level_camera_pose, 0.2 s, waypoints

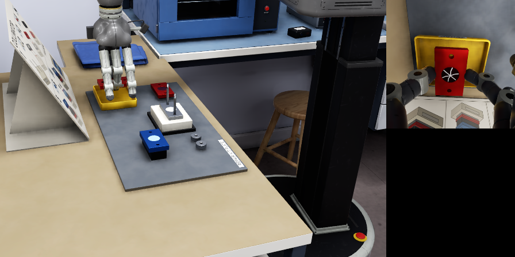R -202 546 1311, 0 100 0, 34 0 -94, 43, tips 0 -35 176, 30 97 176, 0 31 177, -30 101 174. Camera 1458, 2 47 88, 100 -3 0
R449637578500600500534500406043t500500500i500500500m500500500r500500500

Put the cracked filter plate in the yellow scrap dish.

R450639578500600500534500406028t500512497m500483495r500506495
